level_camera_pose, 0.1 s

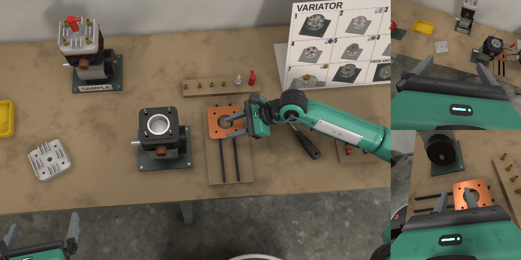R 99 1045 418, -76 64 -5, -6 0 100, 43. L -307 756 92, -15 63 76, 98 0 19, 110. Base. Camera 1113, -1 93 37, 100 1 0
R525761355424564495494500600043 L423689273485563576598500519110 B500500500

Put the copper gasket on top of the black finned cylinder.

L415687266485564576598500520110
